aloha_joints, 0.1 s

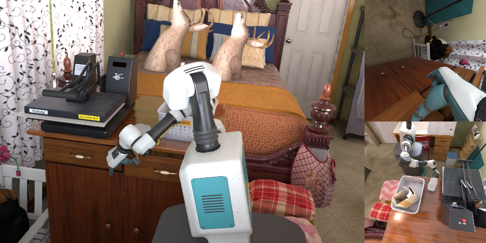R joints -18 107 126 43 -57 26, 456 -456 40, -12 -66 -74, 84 33 -44, 71, tips 14 -13 122, 15 104 124, 6 44 74, -10 40 66, -22 39 59. Torso joints 151. Camera 33 913 829, 12 -92 -36, -99 -16 7
[-0.313, 1.871, 2.206, 0.756, -0.998, 0.454, 0.74, 0.014, -0.013, 0.122, 0.015, 0.104, 0.124, 0.006, 0.044, 0.074, -0.010, 0.040, 0.066, -0.022, 0.039, 0.059, 0.151]

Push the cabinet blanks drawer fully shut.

[-0.313, 1.853, 2.180, 0.755, -1.006, 0.406, 0.76, 0.010, -0.014, 0.122, 0.015, 0.105, 0.124, 0.006, 0.044, 0.074, -0.010, 0.041, 0.065, -0.021, 0.039, 0.059, 0.151]
